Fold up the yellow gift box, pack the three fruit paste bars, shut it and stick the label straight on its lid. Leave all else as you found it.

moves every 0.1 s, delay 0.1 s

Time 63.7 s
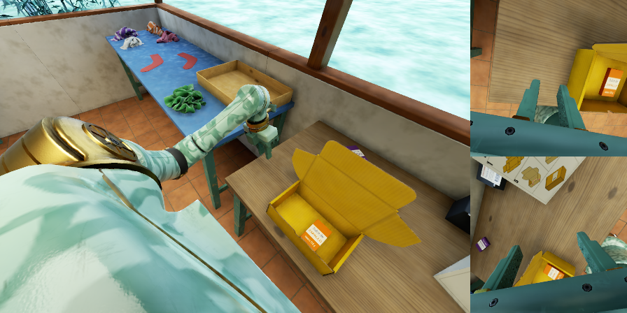C550 R618562246534592517474527407079e617534171 L527612354528596491559476423026e454593329 E546550

R547497532506515495500
R545498533505514495500
R545499534505515495500
R545499534506515495500
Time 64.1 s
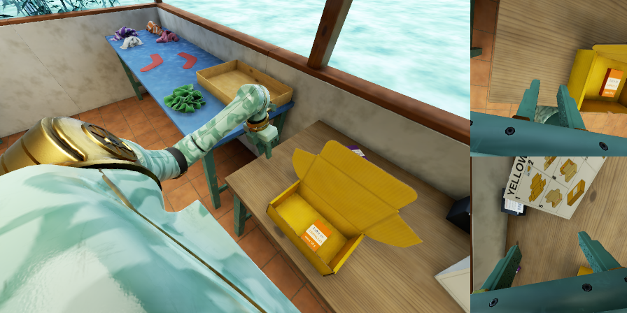C550 R636560257542589515457535417082e619536183 L527612354528596492559476423026e454593329 E546550

R545499535506514495500
R546499534506514495500
R545499533506514495500
R545499534506514495500
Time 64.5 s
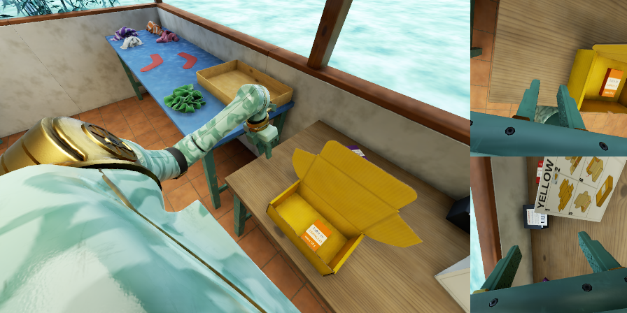C550 R659560273551585511440544433082e619538200 L527612354528596492559476423026e454593329 E546550

R541499533505513495500
R525498521503508496500
R508498507
R501498500501500498500
